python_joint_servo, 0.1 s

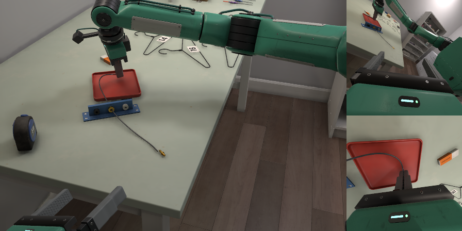R joints 75 33 -62 58 56 -102 -24, 768 -388 30, 4 -22 -97, 67 -72 19, 1. L joints 27 41 -18 108 -54 72 -34, 513 155 129, -10 -99 -8, -90 5 44, 110. Torso joints 499. Camera 244 477 553, 31 -77 -56, -93 -37 0
right.servo_j([1.315, 0.574, -1.083, 1.016, 0.974, -1.776, -0.418])
right.gripper.move(0.001)
left.servo_j([0.473, 0.716, -0.315, 1.885, -0.941, 1.260, -0.598])
left.gripper.move(0.110)
torso.move(0.499)

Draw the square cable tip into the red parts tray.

right.servo_j([1.312, 0.554, -1.026, 0.932, 0.975, -1.784, -0.222])
right.gripper.move(0.000)
